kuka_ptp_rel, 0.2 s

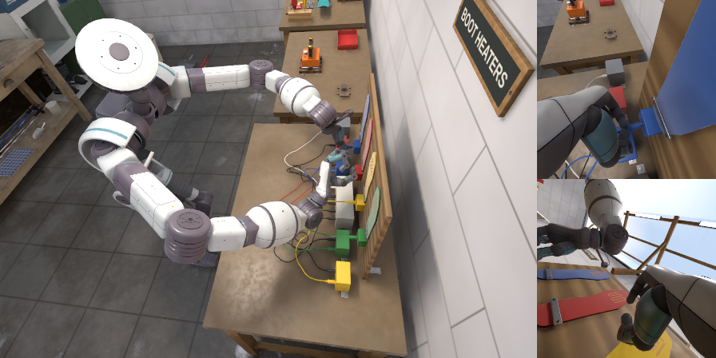R joints 120 41 -123 84 -94 -65 137, 921 -117 314, 91 38 15, -36 58 73, 11, tips 24 36 134, 26 80 135, 9 55 93. L joints 105 28 -79 81 56 -95 156, 906 113 140, 41 -35 -84, 8 -90 42, 0, tips 24 -47 133, 28 -68 135, 9 -54 86. Torso joints 445. Base. Camera 802 -835 1127, -17 60 -78, 98 14 -11

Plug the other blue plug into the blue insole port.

R: PTP_REL {A1 -0.09, A2 -0.11, A3 -0.01, A4 -0.24, A5 -0.01, A6 -0.05, A7 0.16}
L: PTP_REL {A1 0.03, A2 -0.39, A3 0.05, A4 -1.09, A5 -0.08, A6 0.30, A7 -0.62}
L: GRIP(0.5)
L: SET_middle({middle_x 0.0, middle_y -0.1, middle_z -3.5})
